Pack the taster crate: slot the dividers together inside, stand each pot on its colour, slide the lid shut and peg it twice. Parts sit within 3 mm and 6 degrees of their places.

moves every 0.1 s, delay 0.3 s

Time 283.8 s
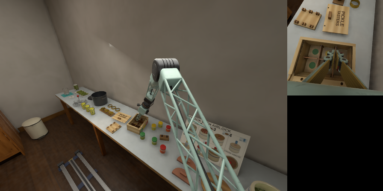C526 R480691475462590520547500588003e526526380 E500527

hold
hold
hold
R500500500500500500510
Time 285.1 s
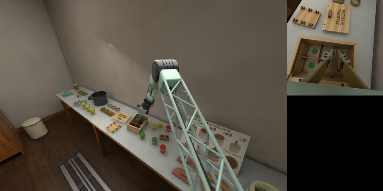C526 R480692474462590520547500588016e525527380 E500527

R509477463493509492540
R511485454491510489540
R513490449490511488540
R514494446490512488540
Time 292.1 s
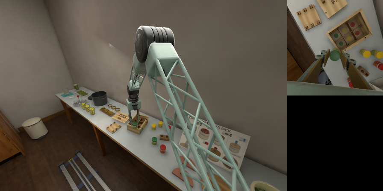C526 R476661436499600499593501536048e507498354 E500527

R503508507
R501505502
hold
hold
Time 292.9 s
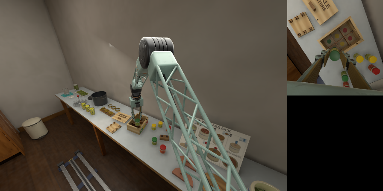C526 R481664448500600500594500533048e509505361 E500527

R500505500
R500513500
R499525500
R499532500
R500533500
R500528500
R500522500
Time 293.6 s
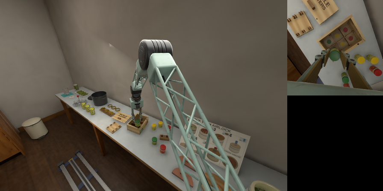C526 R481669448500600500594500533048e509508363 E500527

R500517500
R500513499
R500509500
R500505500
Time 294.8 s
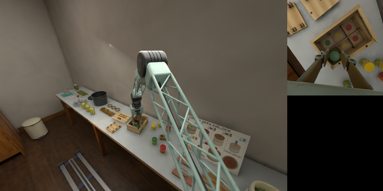C526 R481686448500600500594500533051e507517369 E500527

R508472493500498500500
R518482483499494500500
R528492474499490500500
R536496466499487500500
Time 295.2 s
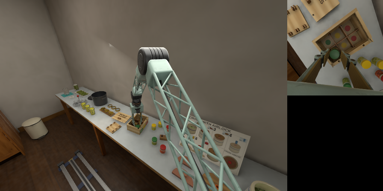C526 R481679448500600500594500533051e508512366 E500527

R540497461499484500521
R542499461499483499500
R542501461499483499500
R542503460499483499500
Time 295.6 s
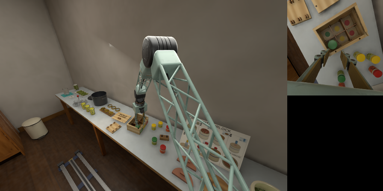C526 R491674438499600501589500545051e514502360 E500527

R541504461498483499500
R539507463498484499500
R534508468498486498500
R528509474498489498500
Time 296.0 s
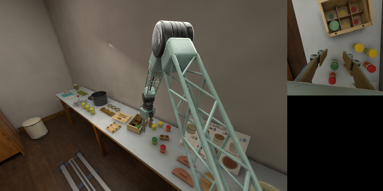C526 R508674422499600502576500565072e524493354 E500527

R519508482498493499500
R513506489
R507503494
hold
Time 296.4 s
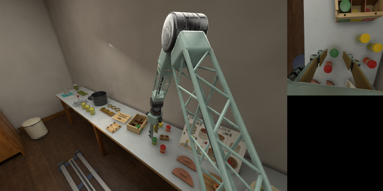C526 R522677408499600501561500579072e532489351 E500527

hold
hold
R500500500500500499500
hold
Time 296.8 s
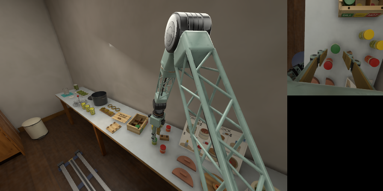C526 R526678405499600500559500581072e534489351 E500527

hold
R500506500
R500511500
R500518500
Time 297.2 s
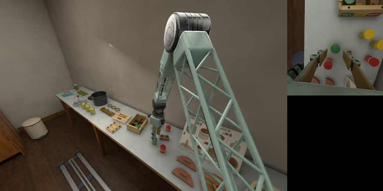C526 R526678405500600500559500581072e534489351 E500527

R500520500
R500517500
R500510500
R500504499
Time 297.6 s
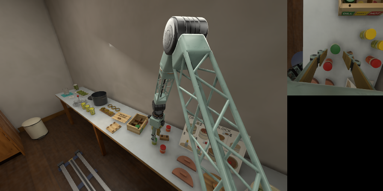C526 R526682405500600500559500581072e533491354 E500527

R500502500
hold
R500500500500500500467
R500500500
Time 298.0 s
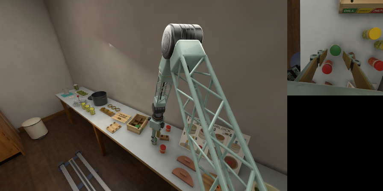C526 R526688404500600500559500581072e533495358 E500527

hold
hold
hold
hold
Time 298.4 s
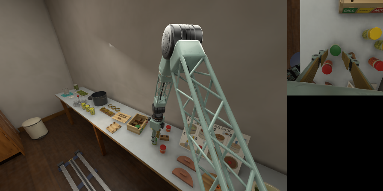C526 R526688404500600500559500581058e533495358 E500527

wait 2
R500494500
R499485501500499500500
R497471503500497500500
R492462506500494500500
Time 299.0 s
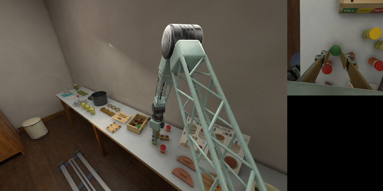C526 R526688404500600500559500581048e533495358 E500527

R483458514500489500500
R473461523500485500500
R465470530499483500500
R461478534500483500500
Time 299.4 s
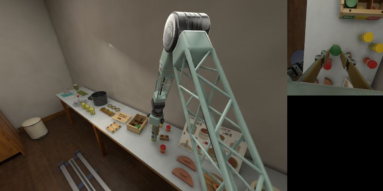C526 R524675406500600500554500584048e533489351 E500527

R459485537501483501500
R457489537501483501500
R457494537501483502500
R457497537502483501500
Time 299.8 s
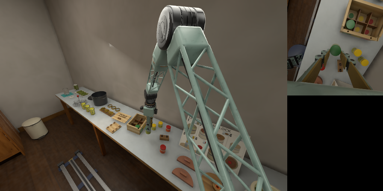C526 R510663419501600499532501595048e526486347 E500527

R457499537502483502500
R456500537502483502500
R459503536502484502500
R462504533502485501500
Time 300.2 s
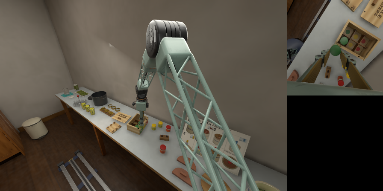C526 R492660434501600498507502600048e516493353 E500527

R468505528502488501500
R475506522502491501500
R484506515
R491504508502498502500
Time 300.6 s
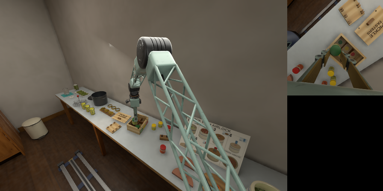C526 R476661448501600498485502599048e507505360 E500527

R496503503
R499500501
hold
hold
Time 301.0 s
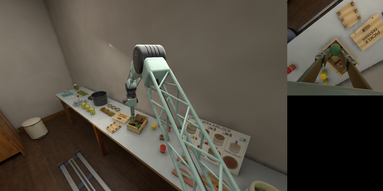C526 R469664454501600500478501598048e503511364 E500527

hold
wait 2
R500506500500502500500
R501513500500504500500
R501525500500504500500
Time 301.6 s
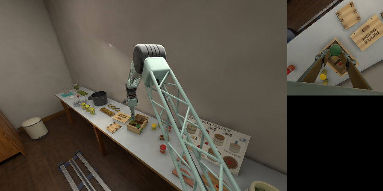C526 R469664454500600500478500598048e503511364 E500527

R501531499500503500500
R500533499
R500529499
R500522500
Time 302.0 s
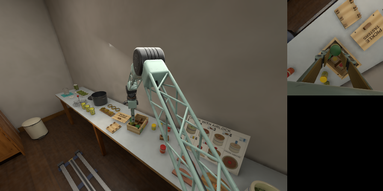C526 R470671454500600500483500599048e502514366 E500527

R500518500
R500513500
R500509500
R500505500
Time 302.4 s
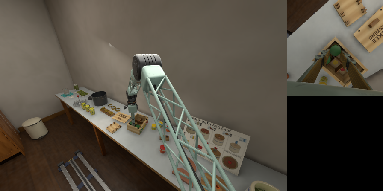C526 R470682454500600500484500599048e501520370 E500527

hold
R500500500
hold
R500501500500500500510
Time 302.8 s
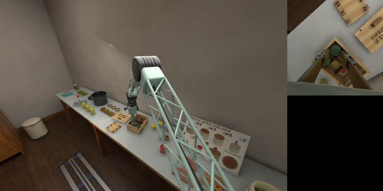C526 R470686454500600500484500599048e500523371 E500527

R500501500500500500503
R500499500
R500494500
R500487499
R501478500
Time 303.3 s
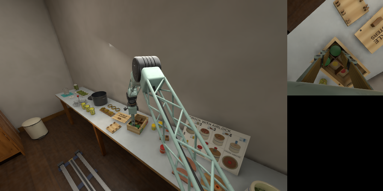C526 R470686454500600500484500599057e500523371 E500527

R504472500
R515476499
R528486497
R542495497
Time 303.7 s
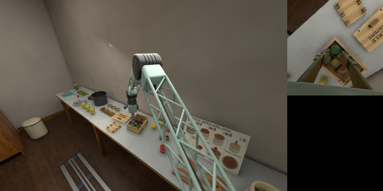C526 R470679454500600500484500599051e501520369 E500527

R551496495
R555498495
R556498495499500500521
R555499495
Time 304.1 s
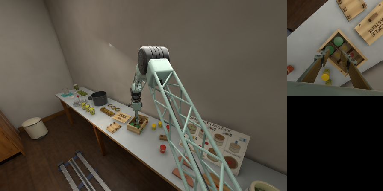C526 R483674453500600501484499599051e508513367 E500527

R556500495
R555500495
R556500496
R556502495
